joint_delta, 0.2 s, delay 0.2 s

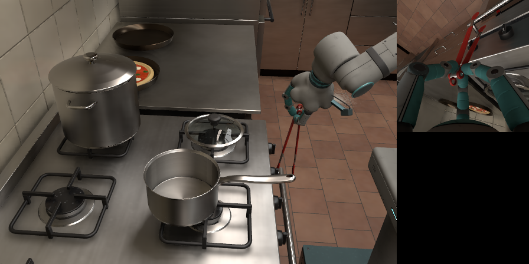R joints -10 -27 19 135 -35 55 7, 379 -131 989, 13 -45 -88, 92 39 -7, 8, tips 0 -21 177, 6 3 176, -12 7 176. Camera 586 863 1604, 7 -82 -57, -100 -8 0

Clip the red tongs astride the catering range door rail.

R512546582510420383607492t500528482i489494493m520472477
